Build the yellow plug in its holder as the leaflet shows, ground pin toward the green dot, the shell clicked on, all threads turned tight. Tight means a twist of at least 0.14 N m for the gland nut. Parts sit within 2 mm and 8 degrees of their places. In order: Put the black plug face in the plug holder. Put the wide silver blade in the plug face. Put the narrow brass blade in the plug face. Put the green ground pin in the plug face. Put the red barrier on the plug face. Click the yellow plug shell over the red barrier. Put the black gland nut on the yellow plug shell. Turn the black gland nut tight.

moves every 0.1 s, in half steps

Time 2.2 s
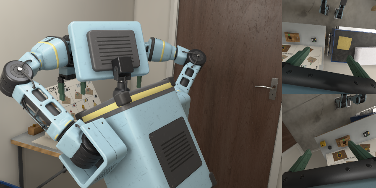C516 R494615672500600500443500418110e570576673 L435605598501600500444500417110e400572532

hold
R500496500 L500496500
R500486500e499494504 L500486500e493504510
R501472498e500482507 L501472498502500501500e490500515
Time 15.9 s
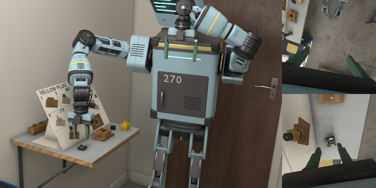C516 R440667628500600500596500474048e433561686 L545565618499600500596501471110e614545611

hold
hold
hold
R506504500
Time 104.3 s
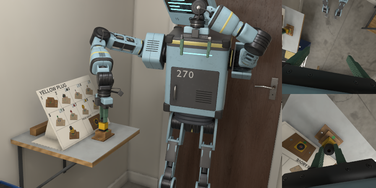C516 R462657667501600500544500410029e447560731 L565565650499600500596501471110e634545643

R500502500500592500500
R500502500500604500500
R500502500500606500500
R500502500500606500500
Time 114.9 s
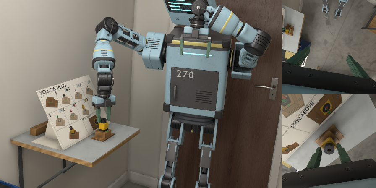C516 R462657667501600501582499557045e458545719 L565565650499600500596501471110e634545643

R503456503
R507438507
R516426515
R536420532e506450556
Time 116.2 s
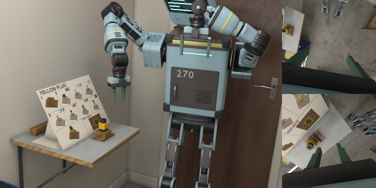C516 R479635683500600501582499557045e463526737 L565565650499600500596501471110e634545643

hold
R500502500
hold
R500502500
hold
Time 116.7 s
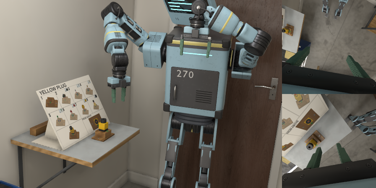C516 R479636683501600501582499557045e463526737 L565565650499600500596501471110e634545643

hold
hold
hold
hold
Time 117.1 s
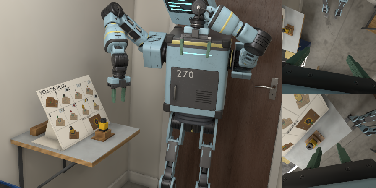C516 R479636683501600501582499557045e463526737 L565565650499600500596501471110e634545643

hold
hold
hold
hold
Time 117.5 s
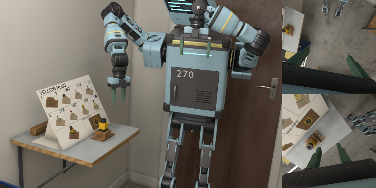C516 R479636683501600501582499557045e463526737 L565565650499600500596501471110e634545643

done
